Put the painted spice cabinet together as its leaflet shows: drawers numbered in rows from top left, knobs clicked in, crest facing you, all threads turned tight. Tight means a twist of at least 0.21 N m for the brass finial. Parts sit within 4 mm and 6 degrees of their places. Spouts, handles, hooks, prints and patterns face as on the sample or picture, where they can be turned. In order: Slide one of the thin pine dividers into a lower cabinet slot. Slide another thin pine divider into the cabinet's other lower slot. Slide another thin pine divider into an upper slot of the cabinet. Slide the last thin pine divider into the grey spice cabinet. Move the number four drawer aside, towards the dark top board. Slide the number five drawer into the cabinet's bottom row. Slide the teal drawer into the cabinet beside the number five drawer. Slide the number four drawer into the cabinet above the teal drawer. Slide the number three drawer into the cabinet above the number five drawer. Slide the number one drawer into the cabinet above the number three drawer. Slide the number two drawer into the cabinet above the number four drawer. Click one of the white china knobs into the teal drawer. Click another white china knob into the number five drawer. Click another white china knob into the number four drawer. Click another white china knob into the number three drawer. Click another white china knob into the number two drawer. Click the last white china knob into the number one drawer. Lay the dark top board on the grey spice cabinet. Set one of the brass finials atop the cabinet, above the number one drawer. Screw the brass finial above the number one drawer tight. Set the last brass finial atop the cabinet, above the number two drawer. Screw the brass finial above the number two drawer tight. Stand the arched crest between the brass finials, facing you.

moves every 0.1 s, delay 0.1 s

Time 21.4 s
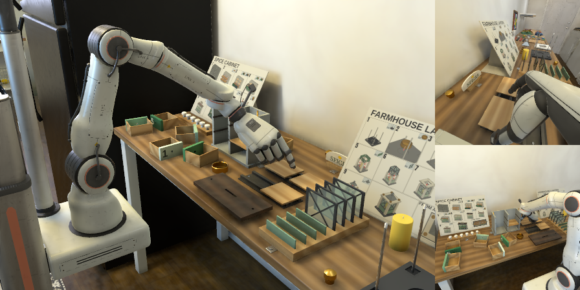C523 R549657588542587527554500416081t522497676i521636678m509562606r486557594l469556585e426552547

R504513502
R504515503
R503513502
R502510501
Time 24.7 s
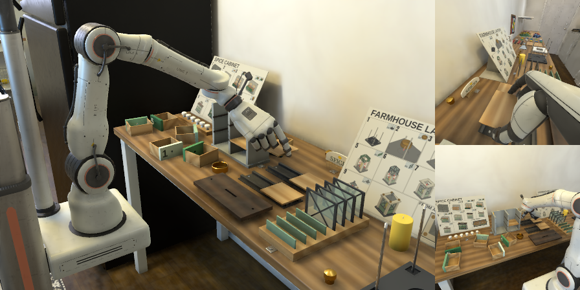C523 R545644584543586527553500415071t521504677i521629678m509564589r486560580l469559573e417550540

R479453481
R479454481499501501500
R478453481499501501500
R477454483500501500500
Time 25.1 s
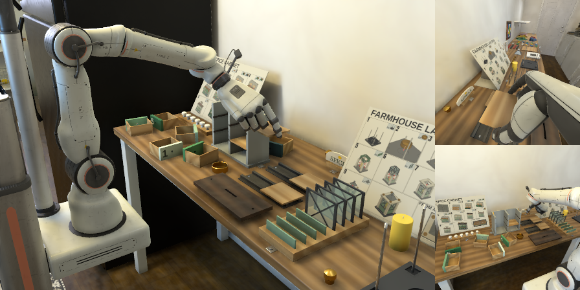C523 R535623576543586526552500414071t521504677i521629678m509564589r486560580l469559573e401549530

R472455488500501500500
R467464496500502501500
R464484512
R464507526
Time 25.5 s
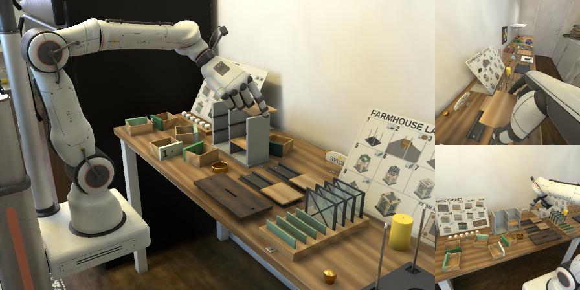C523 R523605571544586526550500413071t521504677i521629678m509564589r486560580l469559573e390551521

R469525535
R475532537
R478536537500500501500
R478536537
